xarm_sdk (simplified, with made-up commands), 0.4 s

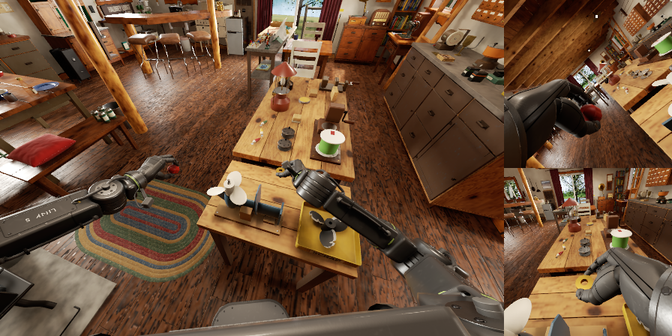R 517 -145 272, 47 52 -71, 75 -67 0, 15, tips 12 20 104, 13 58 105, 5 38 53, -8 36 47, -18 35 43. L 557 233 272, 54 -29 -79, -70 37 -61, 25, tips 13 -20 104, 20 -57 105, 5 -57 105, -8 -36 47, -18 -35 43. Base. Camera 141 -14 715, 67 -5 -74, -8 -100 0
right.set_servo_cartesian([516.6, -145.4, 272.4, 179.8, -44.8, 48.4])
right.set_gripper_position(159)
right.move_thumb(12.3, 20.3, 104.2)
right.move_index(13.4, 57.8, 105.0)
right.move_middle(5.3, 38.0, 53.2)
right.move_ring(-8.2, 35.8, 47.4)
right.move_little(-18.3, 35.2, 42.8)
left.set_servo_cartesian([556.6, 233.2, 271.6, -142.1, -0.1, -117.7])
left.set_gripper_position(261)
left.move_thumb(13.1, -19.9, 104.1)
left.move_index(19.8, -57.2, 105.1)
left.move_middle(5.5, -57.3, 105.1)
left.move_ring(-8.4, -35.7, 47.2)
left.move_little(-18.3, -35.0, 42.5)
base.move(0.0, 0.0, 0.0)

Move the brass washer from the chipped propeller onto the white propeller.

right.set_servo_cartesian([512.4, -33.2, 266.3, 179.8, -45.2, 59.2])
right.set_gripper_position(0)
right.move_thumb(13.5, 32.9, 101.4)
right.move_index(14.7, 45.9, 102.0)
right.move_middle(5.3, 38.0, 53.1)
right.move_ring(-8.3, 35.0, 47.8)
right.move_little(-18.0, 35.2, 42.7)
left.set_servo_cartesian([556.2, 233.2, 272.0, -142.0, -0.1, -117.7])
left.set_gripper_position(105)
left.move_thumb(14.2, -36.9, 99.2)
left.move_index(18.1, -48.0, 102.6)
left.move_middle(4.9, -50.5, 102.4)
left.move_ring(-8.6, -35.0, 47.2)
left.move_little(-18.0, -35.0, 42.4)
